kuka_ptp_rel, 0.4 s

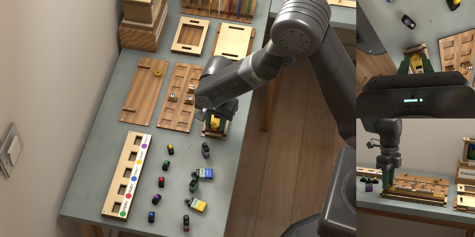R joints 2 46 95 0 39 -87, 520 -78 39, 0 0 -100, 100 -7 0, 31. Torso joints 464. Camera 250 849 1432, 22 -53 -82, -93 -36 -2

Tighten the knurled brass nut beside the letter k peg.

PTP_REL {A1 -0.03, A2 0.07, A3 -0.16, A4 0.00, A5 0.26, A6 -47.05}
